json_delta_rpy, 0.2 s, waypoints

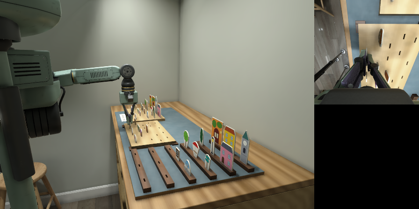R 684 42 70, 0 0 -100, 71 -70 0, 2. Base. Camera -54 -545 369, 84 49 -23, 50 -87 -1

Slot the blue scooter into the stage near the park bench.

{"arm": {"position": {"x": 0.0, "y": 0.0, "z": -6.6}, "rotation": {"roll": -0.1, "pitch": 0.0, "yaw": 0.0}, "grip": 0.00}}
